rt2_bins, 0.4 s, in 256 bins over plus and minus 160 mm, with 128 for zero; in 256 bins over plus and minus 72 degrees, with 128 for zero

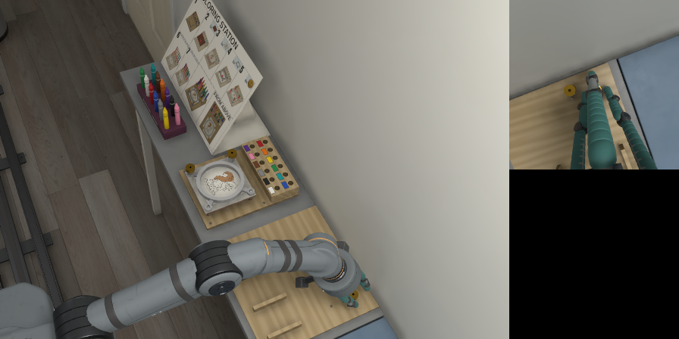R 839 -83 886, 44 -5 -90, 35 -91 22, 42. Base. Camera 287 -559 2295, 27 52 -81, 91 -41 4

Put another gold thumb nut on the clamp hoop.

0 130 127 125 128 128 128 171 128 128 128
